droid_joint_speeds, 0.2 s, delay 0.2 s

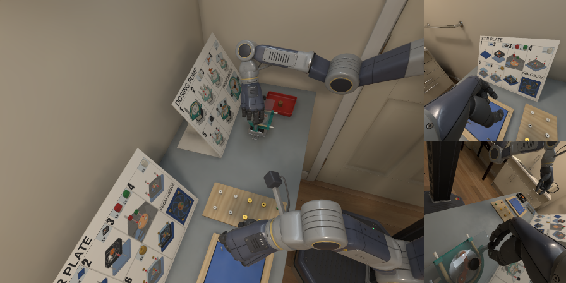R joints 5 62 -9 30 41 -108 -113, 569 -146 932, 0 0 -100, -47 88 0, 13, tips 14 31 125, 24 61 125, 7 59 125, -10 40 65, -22 39 59. L joints 5 14 8 118 -4 -86 44, 497 284 1017, 37 -31 -88, -64 -77 0, 15, tips 15 -26 124, 15 -68 125, 6 -43 74, -10 -40 66, -21 -39 59. Torso joints 654. Base. Camera 422 451 1635, 30 -51 -81, -92 -38 -9

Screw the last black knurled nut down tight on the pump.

[-0.05, -0.84, 0.34, 1.44, -0.31, 0.62, 1.86, 1.00, 0.006, 0.012, -0.006, 0.003, -0.010, 0.000, 0.001, -0.014, -0.005, 0.000, 0.000, -0.008, 0.000, 0.000, 0.000, 0.00, 0.00, 0.00, -0.01, 0.00, 0.00, 0.00, 0.84, 0.000, 0.000, 0.000, 0.000, 0.000, 0.000, 0.000, 0.000, 0.000, 0.000, 0.000, 0.000, 0.000, 0.000, 0.000, 0.000, 0.000, 0.000, 0.00]
